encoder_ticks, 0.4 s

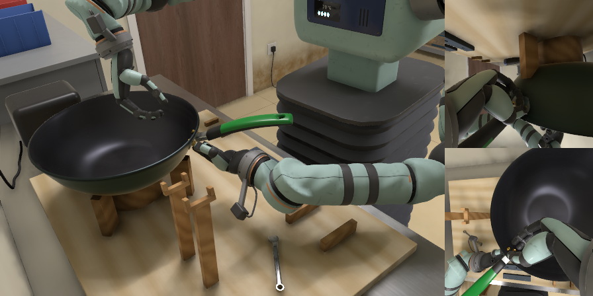R joints 76 45 -55 78 133 -99 128, 525 -67 1080, -42 78 -46, 44 -27 -86, 14, tips 13 26 104, 18 53 105, 4 53 105. L joints 31 23 -35 86 137 -52 150, 486 -36 997, 49 -73 47, 47 68 56, 0, tips 14 -34 89, 17 -42 90, 6 -37 55. Torso joints 302. Base. Camera 831 484 1397, -52 -65 -56, -75 66 -7
2914,2562,1424,2931,3562,918,3506,14,13,26,104,18,53,105,4,53,105,2403,2312,1648,3027,3605,1456,3759,0,14,-34,89,17,-42,90,6,-37,55,302,0,0,2048

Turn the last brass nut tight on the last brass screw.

2914,2561,1424,2930,3562,918,3505,14,13,26,104,18,53,105,3,53,105,2409,2314,1647,3012,3642,1431,3783,6,15,-26,91,16,-53,92,5,-37,61,302,0,0,2048
